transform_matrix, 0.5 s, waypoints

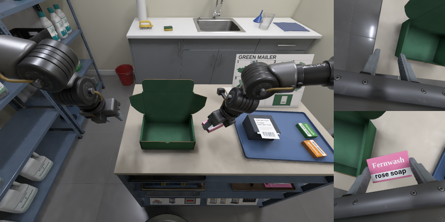R 517 -208 1007, 28 14 -95, 45 -89 0, 81. L 478 200 1092, 34 -13 -93, -1 -99 14, 40. Base. Head 0 48. Camera 129 0 1521, 67 0 -74, 0 -100 0
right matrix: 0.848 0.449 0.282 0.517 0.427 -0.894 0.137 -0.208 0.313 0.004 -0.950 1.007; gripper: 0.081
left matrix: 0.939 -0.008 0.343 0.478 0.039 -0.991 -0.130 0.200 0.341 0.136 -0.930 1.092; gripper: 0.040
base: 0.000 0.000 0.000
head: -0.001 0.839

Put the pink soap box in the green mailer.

right matrix: 0.427 0.893 0.143 0.526 0.848 -0.450 0.281 -0.050 0.315 0.001 -0.949 1.006; gripper: 0.076
left matrix: 0.939 -0.008 0.343 0.478 0.039 -0.991 -0.131 0.200 0.341 0.136 -0.930 1.092
